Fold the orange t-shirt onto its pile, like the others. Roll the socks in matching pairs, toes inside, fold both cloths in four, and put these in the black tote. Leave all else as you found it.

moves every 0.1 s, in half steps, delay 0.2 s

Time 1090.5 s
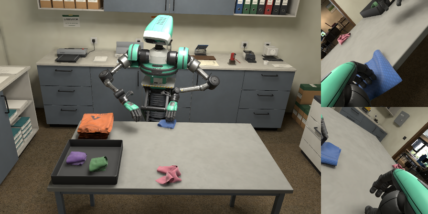C526 R463731678522596482576472441026t515526625i521568625m504568625r487568622l472570610e394690773 L522749712496599484528517594056t514487624i521416625m504417625r487418622l472416609e610694775

L501512502473500510500
L501512502475500508500t500498500i500502500m500502500r500502500l500502500
L500508500478500506500t500496500i500502500m500501500r500505500l500505500
L500504496484500505500t500489499i500505499m500503499
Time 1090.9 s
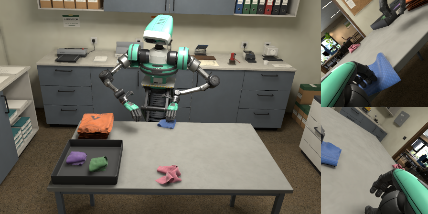C526 R463731678522596482576472441026t515526625i521568625m504568625r487568622l472570610e394689773 L521751712490594467527535590056t515488624i521418626m504416626r487418622l472415609e611695779

L499502494486500504500t500497500i500504500m500505500
L499502494486500504500t500497500i500505500m500505500r500503500l500503500
L500502496486500504500i500504500m500505500
L500502496484500505500t500497500i500505500m500505500r500505500l500505500
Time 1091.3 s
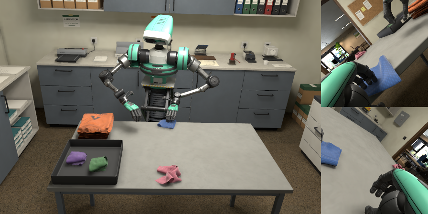C526 R463731678522596482576472441026t515526625i521568625m504568625r487568622l472570610e394690773 L521751711486588454526548584045t515481624i521422625m504419625r487422622l472420609e611697783

L500502496482498504500i500504500m500505500
L500502496480498505500t500496500m500501500r500504500l500504500
L500504496478500506500t501486498i500507499m500504499r500504500l500504500
L500504496478500506500t500497500i500504500m500505500r500504500l500504500
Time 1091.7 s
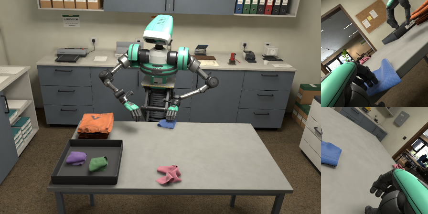C526 R463731678522596482576472441026t515526625i521568625m504568625r487568622l472570610e394690773 L521752710483581444524559578038t515479624i521427625m504425625r487427622l472425609e610699785

L499500498t500498500i500504500
L500496500498500501500t499500501i500504500m500504500r500504500l500504500
L499492498i500504500m500505500
L499492498504500500500t500499500i500501500m500501500r500505500l500505500
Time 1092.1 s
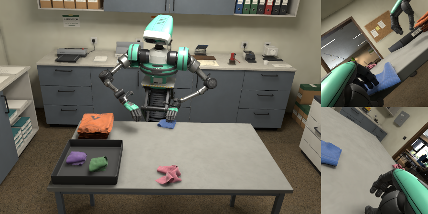C526 R463731678522596482576472441026t515526625i521568625m504568625r487568622l472570610e394690773 L521752709480572434521569569027t515473624i521431625m504430625r487432622l472429609e608702788

L500492500508500498500t501488497i500506499m500504499r500505500l501505500
L500490500t500497500i500504500m500504500r500503500l501503500
L500494500503500498500t500494498i500503499m500502499r500502500l500502500
Lt501486495i500508497m500505498r500503500l500503500
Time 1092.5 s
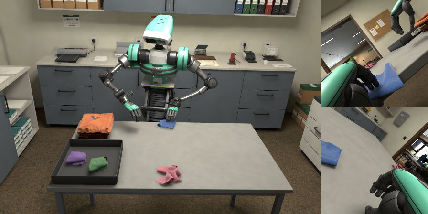C526 R463731678522596482576472441026t515526625i521568625m504568625r487568622l472570610e394689773 L520750708481575436522566572015t515466623i521437625m504435625r487438622l472436609e609700787

Lt503477491i500512496m500507498
Lt502483494i500509498m500506499
Lt501490496r500502500l500502500
Lt501492497i499507498r500503500l500502500
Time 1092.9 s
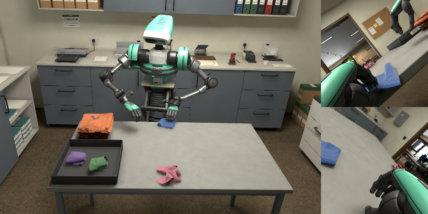C526 R463731678522596482576472441026t515526625i521568625m504568625r487568622l472570610e394689773 L520750708481575437522566572002t516457620i521441623m504439624r487440622l473438609e609700787

Lt500496499i499505499m500502500l500503500
Lt500500501i499504499r500503499
Lt500502501i500502500m500501500
Ll500501500
Lt500502501r500502500l500501500
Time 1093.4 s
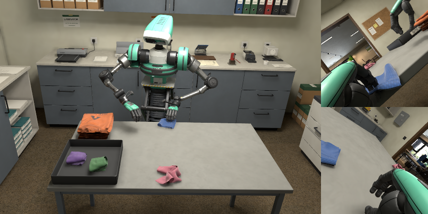C526 R463731678522596482576472441026t515526625i521568625m504568625r487568622l472570610e394690773 L520749709481575437522566572003t516459622i521442625m504441624r487443622l473442609e609700787

Lt500503501i500501500
Li500500501m500500501
Lt500502500l500501500
Lt499501501
Lr500502500
Ll500501500
Lt500499500i500501500m500501500r500502500
L500500500498500501500
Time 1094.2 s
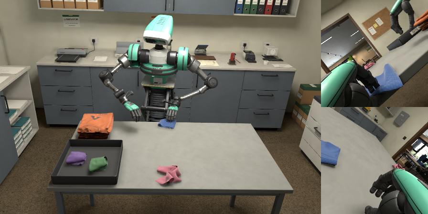C526 R463731678522596482576472441026t515526625i521568625m504568625r487568622l472570610e394690773 L520750709481575437522566572008t515464625i521441626m504441625r487445622l472444609e609700787

L501500502492500502500r500499499l500498500
L501500502489500505500t500501500r501496499l500495500
L501500502487500506500
L501500502490500504500i500500499
Lr500499500
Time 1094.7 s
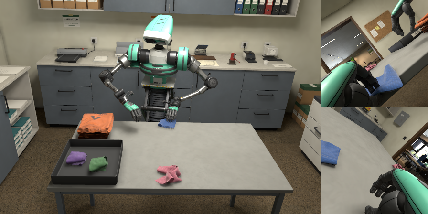C526 R463731678522596482576472441026t515526625i521568625m504568625r487568622l472570610e394690773 L521749709480571433521570568008t515465624i521442626m504441625r488443621l472441609e609701788

Lt500499500
hold
Li500499501m500501500l500501500
Lt500497499r500504500l500504500
Lt501493498i500503499m500502499r500505500l500505500
Lt501488497i500506498m500503499r500505500
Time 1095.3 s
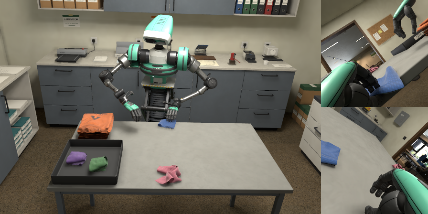C526 R463731678522596482576472441026t515526625i521568625m504568625r487568622l472570610e394690773 L521749709479569431520572566008t515464625i521442625m504442625r488441621l472440609e609701788

Lt501492498i500505498
Lt501489496i499507498m500504499
Lt501488495m500505498r500502500l500501500
Lt502480491i499512495m500507497
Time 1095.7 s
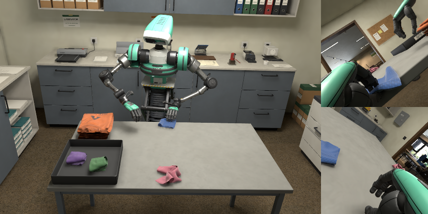C526 R463731678522596482576472441026t515526625i521568625m504568625r487568622l472570610e394689773 L521749709479569431520573566002t516459623i521442625m504443625r488446622l472445609e609701788

Lt503475487i499516493m501509496l500501500
L501502502500500500500t503474487r500503499
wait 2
L500500500
L499496498504500500500l500501500
R500496500 L499488498508500498500
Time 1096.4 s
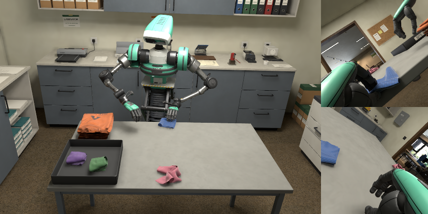C526 R463731678522596482576472441026t515526625i521568625m504568625r487568622l472570610e394690773 L521749709479568430520573565000t515458623i519442625m504443625r487446622l472446609e609701788

R500492500 L499478494512500497500
R498488501 L498470489514500496500e511482479
R497484499 L495466489516500495500
R496480500 L494464487516498495500
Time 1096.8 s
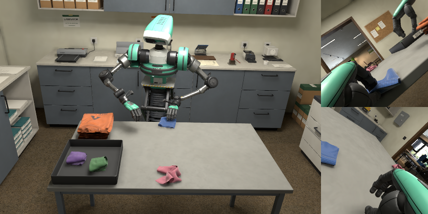C526 R463730678522596482576472441026t515526625i521568625m504568625r487568622l472570610e394689773 L520746708480574435521568570000t515457623i519442625m505444625r487448622l472447609e610700788

R492472502 L492460484517496497500
R487464506 L493458481518494496500
R480456510 L491456477518492496500
R472450512 L487456475518492496500
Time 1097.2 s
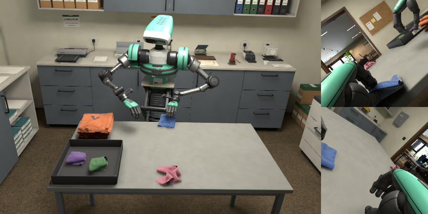C526 R461725678522596482576472441026t515526625i521568625m504568625r487568622l472570610e392688773 L519739705484582444522558579000t515457623i519442625m505444625r487448622l472447609e611697783

R469446514 L488454472518492496500
R467448515 L491454470518492496500
R467456515 L495456468518492496500
R468464517500502500500 L496460467517492497500
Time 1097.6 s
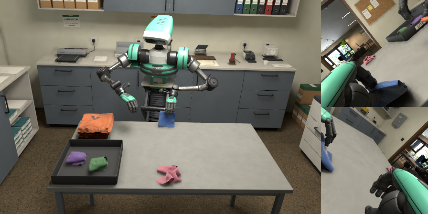C526 R456714681522596482576472441026t515526625i521568625m504568625r487568622l472570610e388684776 L517729700490589455518546587000t515457623i519442625m505444625r487448622l472447609e607698775

R469470519500506500500 L501460467512490497500
R470476521502510499500 L507462465509488499500
R469478522499510498500 L514462461507488500500e485490467
R467478523499510498500 L519464458507490500500
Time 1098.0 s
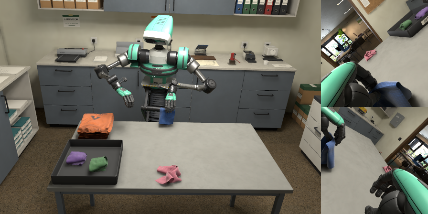C526 R448706685521596481573471438026t515526625i521568625m504568625r487568622l472570610e382679782 L517720692495594466512535593000t515457623i519442625m505444625r487448622l472447609e600700765

R467478523500510500500 L522462456507490500500
R467480523500510500500 L526464454507490500500
R466480525499510498500 L532464450506488499500
R466482528501512497500 L536466448506488499500
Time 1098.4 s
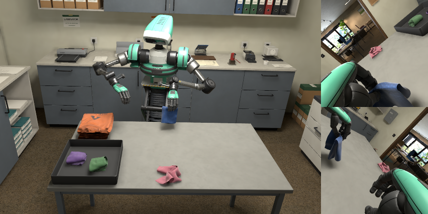C526 R442702689520596479569471433026t515526625i521568625m504568625r487568622l472570610e379676788 L521713684497595470505530595000t515458623i519442625m505444625r487448622l472447609e598697760

R464484529500512500500 L540466447507490500500
R462486530500510500500 L544466445507490500500
R462488530500510500500 L549468442506488499500
R462490533500510500500 L552468440504488500500
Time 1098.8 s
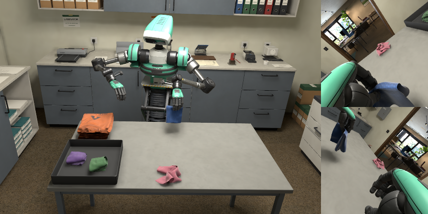C526 R434699695519595477562470428026t515526625i521568625m504568625r487568622l472570610e374671797 L529706673500597475498525597000t515458623i519442625m505444625r487448622l472447609e596694754

R461492536499510498500 L556468438506490501500
R462494533499510498500 L556468438507490500500
R469496526500508500500 L547476450504492500500
R478498518500506500500 L533484466502494499500
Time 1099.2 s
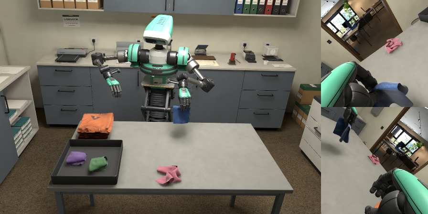C526 R426697703518595475556469423026t515526625i521568625m504568625r487568622l472570610e371663808 L541699659501598480490520598000t515457623i519442625m505444625r487448622l472447609e595690749

R490500511 L517492482
hold
hold
hold
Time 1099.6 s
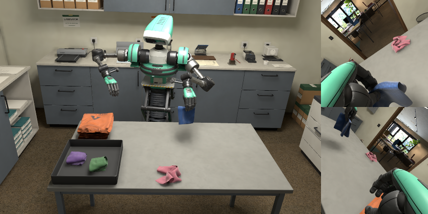C526 R422697706517595474553469422026t515526625i521568625m504568625r487568622l472570610e370656815 L547697653503598483487518598000t515457623i519442625m505444625r487448622l472447609e593687746

L500500500
hold
hold
hold
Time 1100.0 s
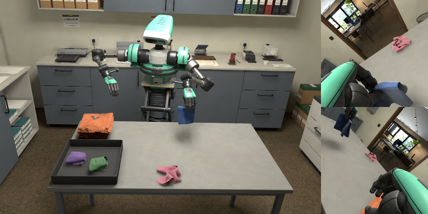C526 R422697706517595474553469422026t515526625i521568625m504568625r487568622l472570610e370656815 L547697653503598482486518597000t515457623i519442625m505444625r487448622l472447609e593687746

hold
hold
hold
hold
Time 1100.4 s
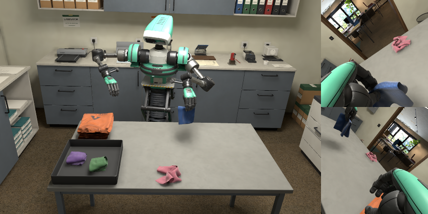C526 R422697706517595474553469422026t515526625i521568625m504568625r487568622l472570610e370656815 L547697653503598482486518597000t515457623i519442625m505444625r487448622l472447609e593687746

hold
hold
hold
hold
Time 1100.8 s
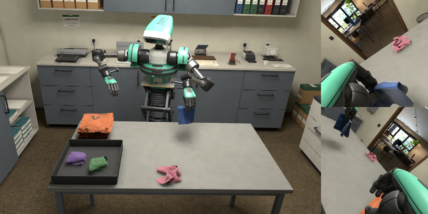C526 R422697706517595474553469422026t515526625i521568625m504568625r487568622l472570610e370656815 L547697653503598482486518597000t515457623i519442625m505444625r487448622l472447609e593687746

hold
hold
hold
hold
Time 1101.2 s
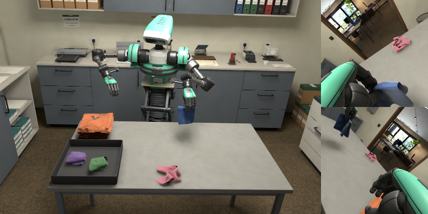C526 R422697706517595474553469422026t515526625i521568625m504568625r487568622l472570610e370656815 L547697653503598482486518597000t515457623i519442625m505444625r487448622l472447609e593687746

hold
hold
hold
hold
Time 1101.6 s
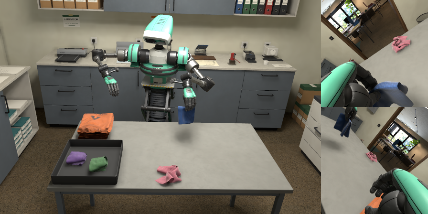C526 R422697706517595474553469422026t515526625i521568625m504568625r487568622l472570610e370656815 L547697653503598482486518597000t515457623i519442625m505444625r487448622l472447609e593687746

hold
B502497499
B506490498
B511481496
R491504496502500499500 L492500498502500499500 B516473494
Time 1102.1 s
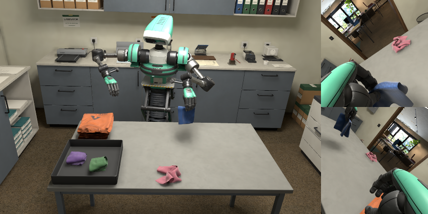C526 R421696706517595474553469421026t515526625i521568625m504568625r487568622l472570610e368656815 L546697653502598482487518597000t515457623i519442625m505444625r487448622l472447609e591687745

R489504497 B521467493
B525460492
B528454490
B530449489
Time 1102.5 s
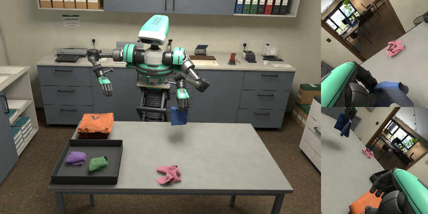C526 R406697702517595474552469420026t515526625i521568625m504568625r487568622l472570610e354656811 L530696646502598483488517598000t515457623i519442625m505444625r487448622l472447609e575687737

B532446488
Li501517493 B534443487
B536441487
B536440487
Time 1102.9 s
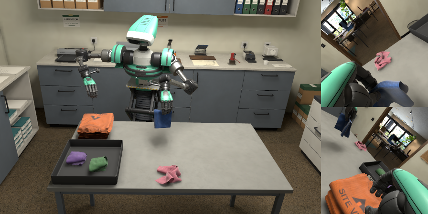C526 R382697696516595474550469419026t515526625i521568625m504568625r487568622l472570610e336656807 L504697637502598483491517598000t515457623i519442625m505444625r487448622l472447609e554687727

Lt503475487 B536440487
B535441487
B534444488
B531448489
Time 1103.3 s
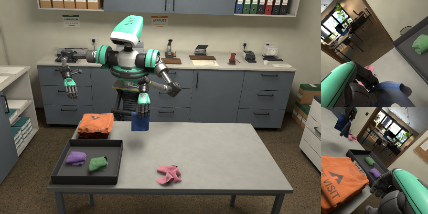C526 R345697688515595473546469417026t515526625i521568625m504568625r487568622l472570610e301656801 L465697624501598483496517598000t516457623i523443625m505444625r487448622l472447609e515687710

B528452490
B525458491
B522464492
B518471493
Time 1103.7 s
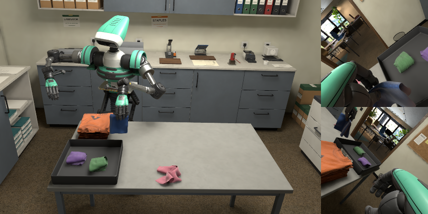C526 R317697683514595473543469415026t515526625i521568625m504568625r487568622l472570610e278656798 L435697615501598483499517598000t516457623i523443625m505444625r487448622l472447609e490687701

B513478495
B509486497
hold
hold
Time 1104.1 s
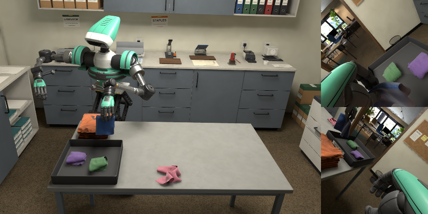C526 R303697681514595472542469414026t515526625i521568625m504568625r487568622l472570610e268656797 L419697611501598483501517598000t516457623i523443625m505444625r487448622l472447609e479687697

hold
hold
hold
hold
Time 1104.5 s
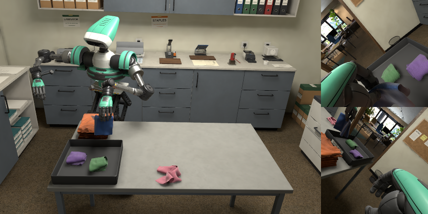C526 R302697681513595472542469414026t515526625i521568625m504568625r487568622l472570610e267656796 L418697611500598483501517598000t516457623i523443625m505444625r487448622l472447609e477687696

hold
hold
hold
hold
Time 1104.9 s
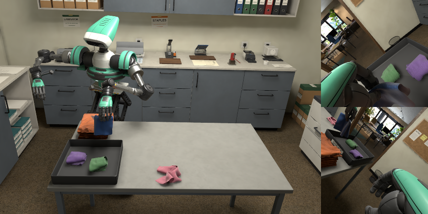C526 R302697681514595472542469414026t515526625i521568625m504568625r487568622l472570610e267656796 L418697611500598483501517598000t516457623i523443625m505444625r487448622l472447609e477687696

hold
hold
hold
hold
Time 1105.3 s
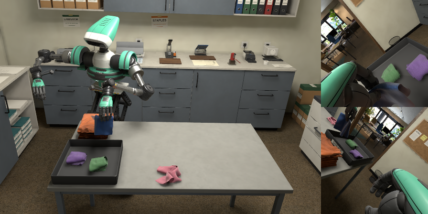C526 R302697681513595472542469414026t515526625i521568625m504568625r487568622l472570610e267656796 L418697611500598483501517598000t516457623i523443625m505444625r487448622l472447609e477687696

hold
hold
hold
hold
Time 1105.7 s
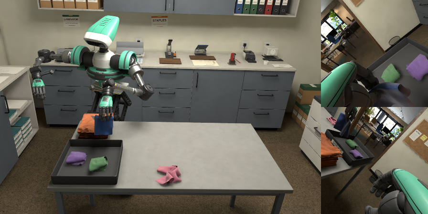C526 R302697681513595472542469414026t515526625i521568625m504568625r487568622l472570610e267656796 L418697611500598483501517598000t516457623i523443625m505444625r487448622l472447609e477687696

hold
hold
hold
hold
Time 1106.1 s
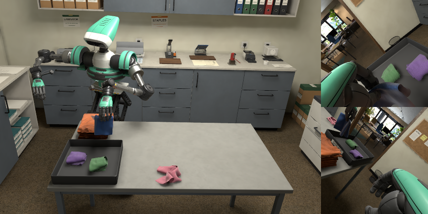C526 R302697681513595472542469414026t515526625i521568625m504568625r487568622l472570610e267656796 L418697611500598483501517598000t516457623i523443625m505444625r487448622l472447609e477687696

hold
hold
L502508492
L506518482503500501500
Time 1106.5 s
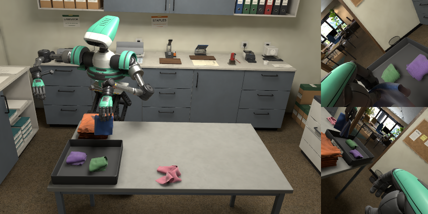C526 R302697681513595472542469414026t515526625i521568625m504568625r487568622l472570610e267656796 L418697611500598483501517598000t516457623i523443625m505444625r487448622l472447609e477687696

L507530477507500500500
L509534473507500500500
L507538477506500499500
L504538483506500501500
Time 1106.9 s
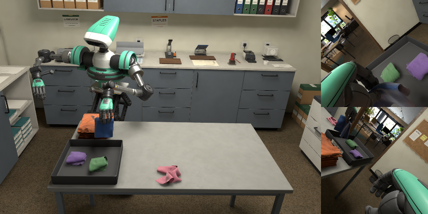C526 R302697681513595472542469414026t515526625i521568625m504568625r487568622l472570610e267656796 L419701607500599486501514599000t516457623i523443625m505444625r487448622l472447609e475687695

L502536492506500501500
L501536497507498500500
L501536502507498500500
L500536504507500500500
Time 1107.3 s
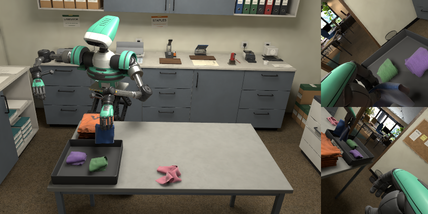C526 R302697681513595472542469414026t515526625i521568625m504568625r487568622l472570610e267656796 L420709604500600490501510599000t516457623i523443625m505444625r487448622l472447609e474689695

L500534504506500499500
L500530507506500499500
L500526512504500500500
L499522517504500500500
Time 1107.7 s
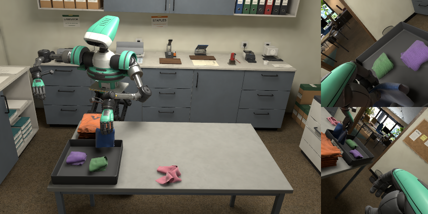C526 R302697681513595472542469414026t515526625i521568625m504568625r487568622l472570610e267656796 L420717605500600496500504600000t516457623i523443625m505444625r487448622l472447609e473691696

L500522516504500500500
L500522512
L499522503503500501500
L501522494
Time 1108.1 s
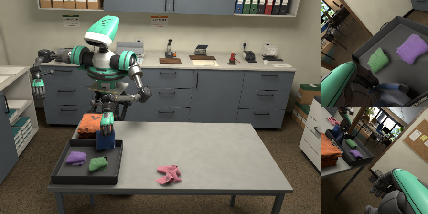C526 R302697681513595472542469414026t515526625i521568625m504568625r487568622l472570610e267656796 L420723608501600499500501600000t516457623i523443625m505444625r487448622l472447609e473693698

L502522487
L501522483
L499520479
L499520479
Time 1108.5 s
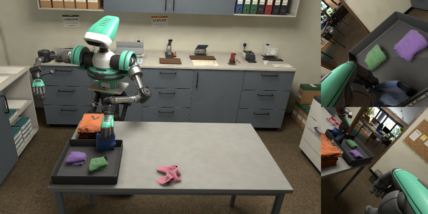C526 R302697681513595472542469414026t515526625i521568625m504568625r487568622l472570610e267656796 L420727607500600500500500600000t516457623i523443625m505444625r487448622l472447609e472693697

L501520478500500500500
L501522478503500501500
L501522476
L501522476
